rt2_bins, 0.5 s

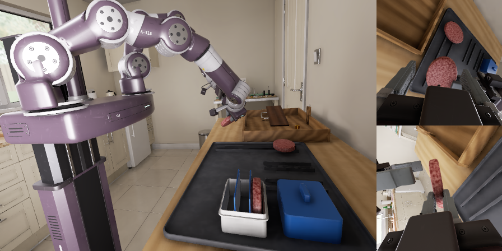R 417 330 155, -17 84 -52, 57 -35 -75, 19. L 423 416 186, 53 -31 -79, 22 -85 48, 94. Base. Camera 477 -554 330, -28 94 -22, 96 26 -10

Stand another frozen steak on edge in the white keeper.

0 131 33 136 76 102 171 255 169 102 108 127 159 185 0 128 128 128
